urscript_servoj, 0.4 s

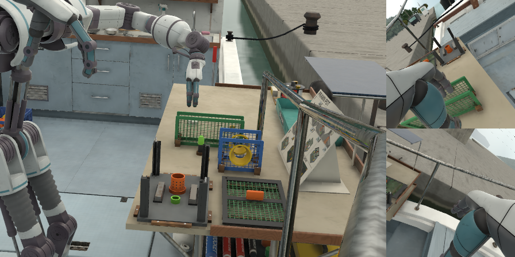R joints 15 86 37 95 87 -94 2, 501 -689 1418, 0 0 -100, 100 0 0, 119, tips 21 -14 152, 30 130 154, 6 130 155. L joints 78 83 -76 112 114 -57 -53, 524 379 1056, 0 -1 -100, -31 95 -1, 60, tips 21 -18 153, 30 -98 155, 6 -98 155. Torso joints 551. Base. Camera 1020 -1632 1659, -22 92 -33, 97 25 6
servoj([0.2626, 1.4952, 0.6393, 1.6521, 1.5102, -1.6370, 0.0344]) # right
rq_move(0) # right
set_thumb([0.021, -0.014, 0.152]) # right
set_index([0.030, 0.130, 0.154]) # right
set_middle([0.006, 0.130, 0.155]) # right
servoj([1.3557, 1.4426, -1.3202, 1.9564, 1.9824, -1.0004, -0.9268]) # left
rq_move(126) # left
set_thumb([0.021, -0.018, 0.153]) # left
set_index([0.030, -0.098, 0.155]) # left
set_middle([0.006, -0.098, 0.155]) # left
set_torso([0.551])
set_base([0.000, 0.000, 0.0000])

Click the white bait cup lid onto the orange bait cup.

servoj([0.2622, 1.4969, 0.6385, 1.6519, 1.5104, -1.6365, 0.0344]) # right
servoj([1.2634, 1.5183, -1.3166, 1.7901, 2.1293, -1.0726, -1.2850]) # left
set_middle([0.006, -0.099, 0.155]) # left
set_base([0.000, 0.000, 0.0002])
